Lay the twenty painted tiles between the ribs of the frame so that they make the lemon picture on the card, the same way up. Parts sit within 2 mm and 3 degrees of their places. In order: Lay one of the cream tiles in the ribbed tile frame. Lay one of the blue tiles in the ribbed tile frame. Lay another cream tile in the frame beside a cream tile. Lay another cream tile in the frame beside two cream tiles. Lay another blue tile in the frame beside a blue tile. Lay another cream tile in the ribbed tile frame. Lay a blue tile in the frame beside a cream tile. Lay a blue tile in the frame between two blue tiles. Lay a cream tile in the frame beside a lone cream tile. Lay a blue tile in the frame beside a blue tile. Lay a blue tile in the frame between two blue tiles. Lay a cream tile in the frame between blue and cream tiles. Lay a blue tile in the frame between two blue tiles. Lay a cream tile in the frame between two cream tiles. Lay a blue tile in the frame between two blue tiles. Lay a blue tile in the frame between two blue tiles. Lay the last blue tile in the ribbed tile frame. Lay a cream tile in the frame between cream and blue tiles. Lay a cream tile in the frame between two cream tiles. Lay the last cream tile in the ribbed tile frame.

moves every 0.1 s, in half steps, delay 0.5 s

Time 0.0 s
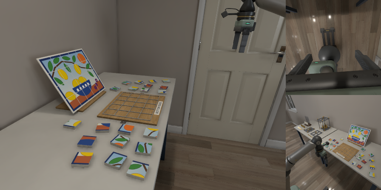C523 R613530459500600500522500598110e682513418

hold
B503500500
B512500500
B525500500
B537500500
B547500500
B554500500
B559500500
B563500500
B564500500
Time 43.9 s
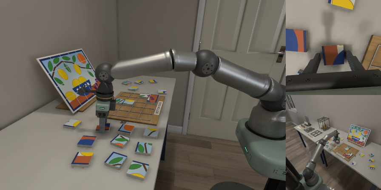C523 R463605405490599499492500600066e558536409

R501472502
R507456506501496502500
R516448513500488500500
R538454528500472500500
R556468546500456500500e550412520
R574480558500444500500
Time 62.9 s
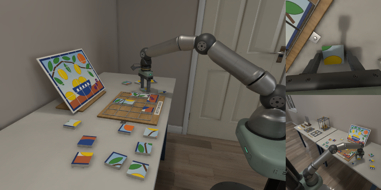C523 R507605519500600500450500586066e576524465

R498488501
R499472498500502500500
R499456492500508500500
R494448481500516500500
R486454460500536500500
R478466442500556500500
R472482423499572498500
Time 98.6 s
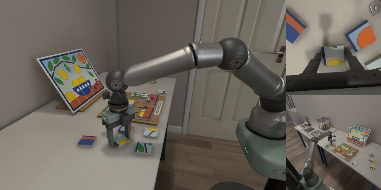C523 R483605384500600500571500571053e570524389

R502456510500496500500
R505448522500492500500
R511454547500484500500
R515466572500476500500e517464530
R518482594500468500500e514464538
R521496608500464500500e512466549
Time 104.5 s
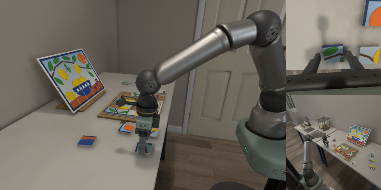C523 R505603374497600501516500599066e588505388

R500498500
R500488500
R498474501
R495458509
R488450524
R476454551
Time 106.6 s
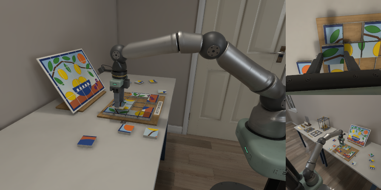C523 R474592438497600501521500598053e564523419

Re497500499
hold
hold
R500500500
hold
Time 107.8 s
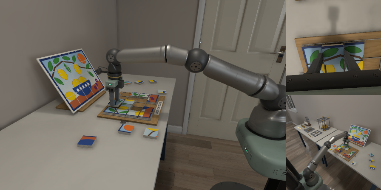C523 R467598452496600501522500598053e557537430

hold
hold
hold
R500492500
R499480498500500500506
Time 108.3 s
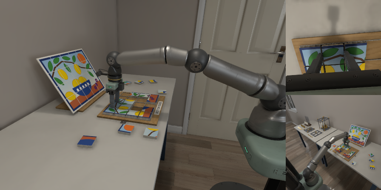C523 R468601452496600501522500598063e557537429

R498468490
R494464476499500503500
R488468446500498506500
R482476416501496513500
R475486387502494514500
R472494375502492516500
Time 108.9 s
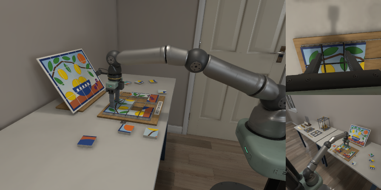C523 R468599452497600501522500598066e557537430

R470500365502492516500
R472498364502494516500
R471500367503494518500
R472502371503492518500
R476508384502494514500
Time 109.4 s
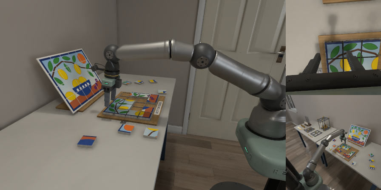C523 R464592434488599501519501598066e560531420

R477518403503496512500
R485526437501496508500
R494528464500498504500
R496522486
R498514494
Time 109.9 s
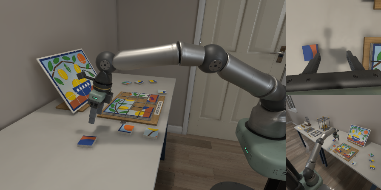C523 R456592398473596503512501599066e562531402

hold
hold
R500500500
hold
R500502500
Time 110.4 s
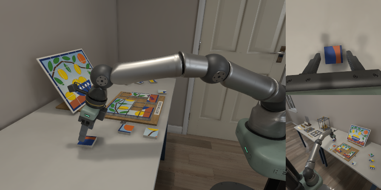C523 R452598382467594503510500600066e561537394

R501514502
R501526502
R500526500
R500520500501500502500
R500514500
R500506500500500500474
R500502500
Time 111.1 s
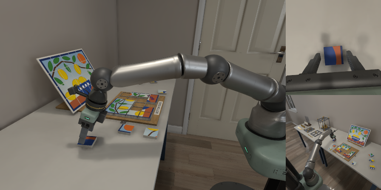C523 R452600382466594503510500600066e561538394

hold
hold
R500498500
R500486500
R501472502e505492496
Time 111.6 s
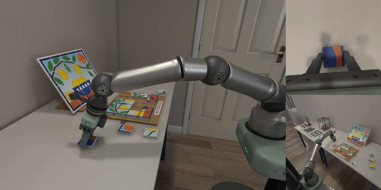C523 R452604382466594503510500600053e561538393

R506456508500504500500
R517448519500512500500
R533452543500526500500
R550466564500540500500
R565482583500554500500
R577494596502562499500
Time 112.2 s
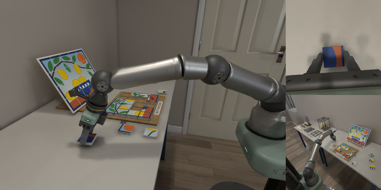C523 R452601383466594503510500599053e561538393

R582500602502564499500
R584500604500566500500
R584500604499566498500e530472490
R582500604501566497500
R582500602501566497500
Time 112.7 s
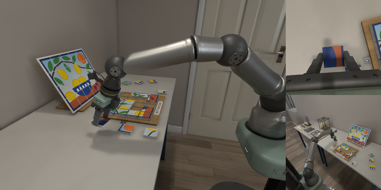C523 R465591399469594515545501590053e571521391

R584500602502568499500
R584502602502566499500
R580504599500564500500
R572508589500558500500
R560516570499548498500
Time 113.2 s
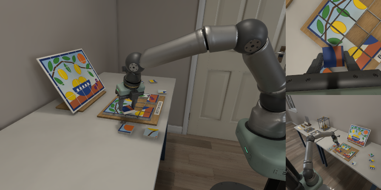C523 R488591427484594530588500547053e581510389

R539524547501530497500
R522526528502516499500
R511520511500508500500
R502510504
hold
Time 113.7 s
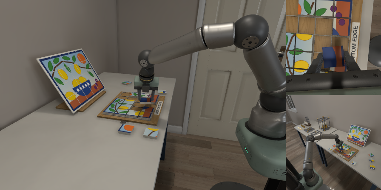C523 R509593453503594534599500490053e583508392

R499500498
hold
R500500500
R500502500
R500506500
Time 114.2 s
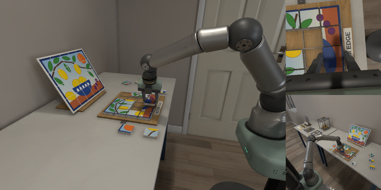C523 R514598458508594533597500478053e580510393

R500512500
R500516500
R500516500
R500512500
R500508500
hold
R501502502500500500510
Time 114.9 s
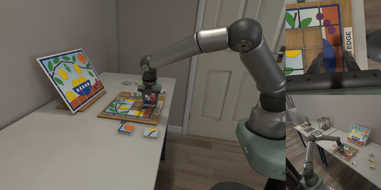C523 R514599458508594533598500478053e579510393

R501502502500500500507
R500502500
hold
R500498500
R500488500
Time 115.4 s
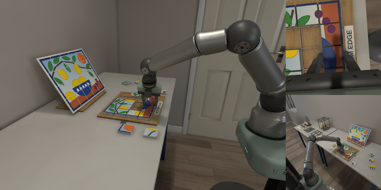C523 R513602458508594533598500478053e579511393

R501476497500500500506
R499464487498500501500
R499458472496500502500
R500462442490500502500
R499474409486500502500e532480478
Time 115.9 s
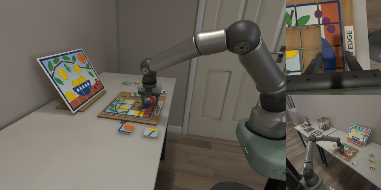C523 R514602458508594533598500478060e579511393

R496488382482500503500e534482473
R497500363478500505500e537482474
R498504356476500506500e535484475
R499506357476498506500e529488477
R497512373478498505500
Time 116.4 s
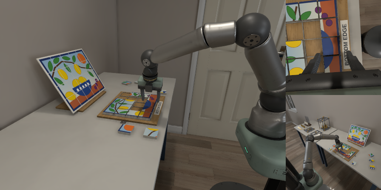C523 R514592449506596528598500478066e584506392

R497520395482500503500
R499526429488500503500
R499528461492500501500
R499524483
R498514496
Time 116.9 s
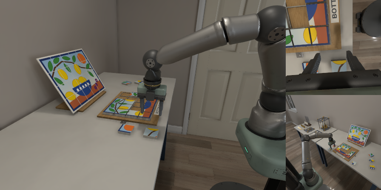C523 R513593411501600508598500479066e593502385

hold
hold
R500500500
hold
R500502500
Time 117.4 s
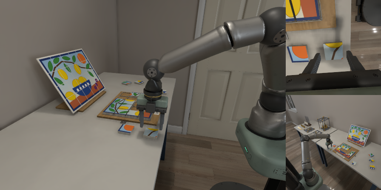C523 R513599397500600500598500479066e594503382

R500514500
R502526499
R500526500
R501520502
R500514500
R500506500500500500474
hold
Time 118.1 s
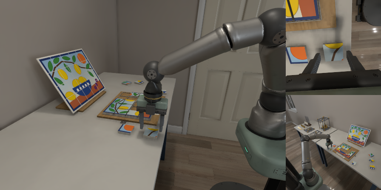C523 R513601397500600500598500479066e593504382

hold
hold
R499496498
R499486498
R500474500500498500500
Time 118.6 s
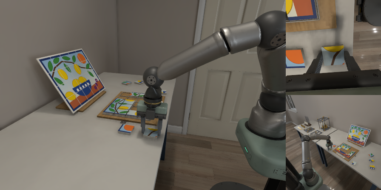C523 R513605398500600500598500479053e591505381

R499458507500492500500
R496448517500482500500
R490454534500464500500
R485468552500444500500
R479482569500424500500e480494545
R477494579500412500500
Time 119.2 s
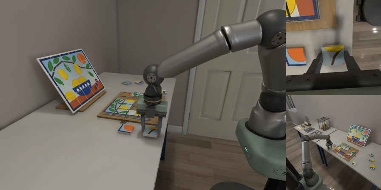C523 R513602397500600500598500479053e592504381

R476500582500408500500
R474498582500406500500
R474500582501406502500
R474502582501406502500
R474500584500406500500
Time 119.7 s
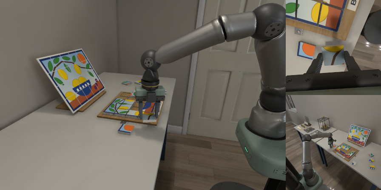C523 R509592409500600500598500522053e592500391

R476500582500406500500
R476500582500406500500e476520556
R476498582501406502500
R474500582501406502500
R474500584500406500500
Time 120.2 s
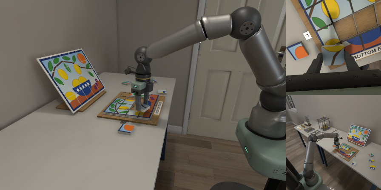C523 R502592431500600500545500590053e584501408

R476502582502406499500
R475502580503410501500
R477508570501420502500
R482518560500432500500
R488524540500454500500
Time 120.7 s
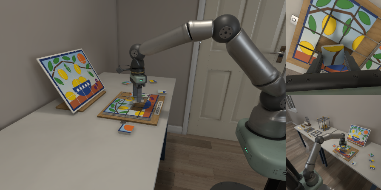C523 R495592454500600500458500591053e577507425

R494524522500474500500
R497518508500488500500
R499512503
R500504500
hold
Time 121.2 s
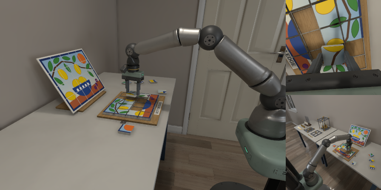C523 R489594474500600500406500534053e571516441

hold
R500500500
hold
R500506500
R500512500
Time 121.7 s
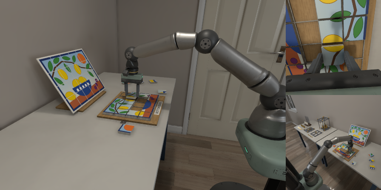C523 R488599477500600500403500522053e570519444

R500516500
R500514500
R502512499
R502508499
hold
R498500501500500500510
R498500501500500500507
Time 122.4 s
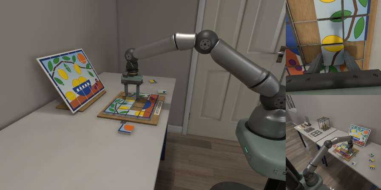C523 R488601477500600500403500522053e569520444

hold
hold
hold
R502490499
R501478497500500500506
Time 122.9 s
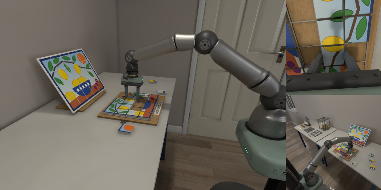C523 R488603477500600500403500522061e569520444

R500464489
R500458474e509480479
R500460442498500501500e511472465
R497472410496500502500e512470456
R497484384494502502500
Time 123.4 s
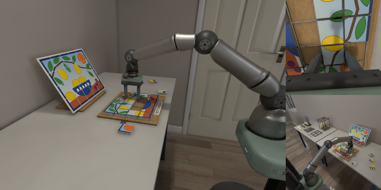C523 R488601477500600500403500522060e569520444

R499496366494502500500
R497500358494502500500
R497500358494502500500
R498500360494502502500
R499504362494502502500
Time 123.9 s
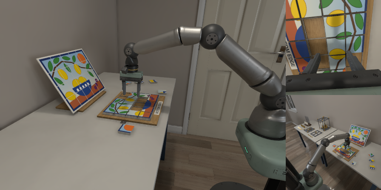C523 R488592462499600498403499523066e572514437

R498510375496502500500
R496518398496502500500e494508455
R498526432e493510468
R500528463498500501500e493510483
R498522486
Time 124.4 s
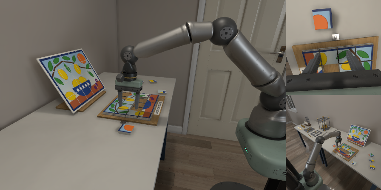C523 R487592423498600493403499525066e575508422

R498514496
hold
hold
hold
hold
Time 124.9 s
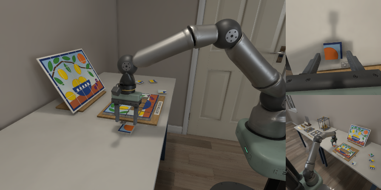C523 R487598403497599490403500526066e574510412

R502512499
R502524499
R500528500
R500522500
R500512500
R500504500500500500474
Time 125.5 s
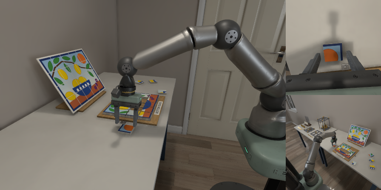C523 R487599403497599490403500526066e574511412

hold
hold
hold
R500498500
R500488500
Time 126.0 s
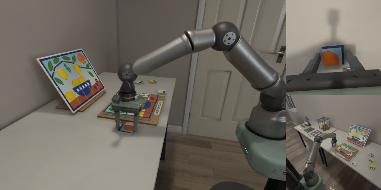C523 R487605403497599490403500526066e572512412

R501472502
R499456509500504500500
R497450523500512500500
R493456551500524500500
R491466577500536500500
R490482600500548500500
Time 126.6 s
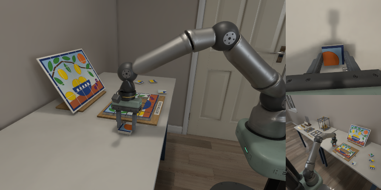C523 R487603403497599490403500526053e573512412

R488494616500556500500
R486500623500558500500
R487502625500558500500e485516532
R487500625500558500500
R486500623500558500500
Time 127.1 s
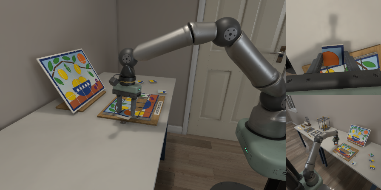C523 R486592416495599491411500547053e575509416

R486500623501560502500
R486500623501560502500
R487500625500558500500
R487504620500556500500
R490510606500550500500
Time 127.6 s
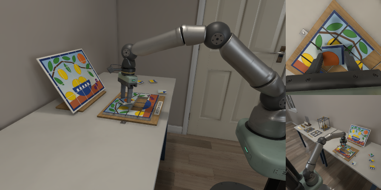C523 R482592450491599494450500586053e572512426

R490516586500542500500
R492524560501530502500
R495526535503516501500
R499518513
R500512504500502500500
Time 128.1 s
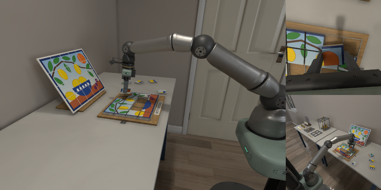C523 R478592483490599500503500600053e565524441

hold
R500502500
hold
hold
R499506498
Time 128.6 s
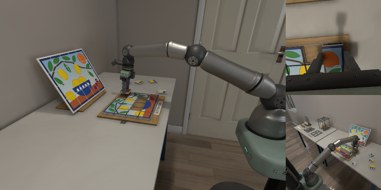C523 R477598495490599503522500598053e562535449

R499512498
R500516500
R500514500
R500512500
R500508500
hold
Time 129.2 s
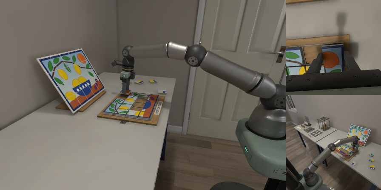C523 R477599495490599502522500598053e562535449

R500502500500500500510
R500502500500500500507
hold
hold
R500498500
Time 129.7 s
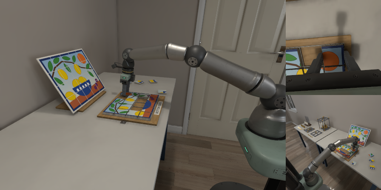C523 R477602495490599502522500598053e562536449

R500488500
R499476503500500500506
R499464513502502504500
R498460527505506507500
R495462556510510513500
R491470588514516522500
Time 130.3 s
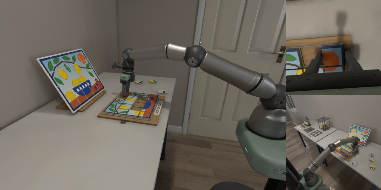C523 R477603495490599502522500598060e562536449

R489482619518522532500
R486492634520524537500e515498531
R486502642519526540500e514510540
R487504642518526542500e512518549
R488510628514522540500e514526548
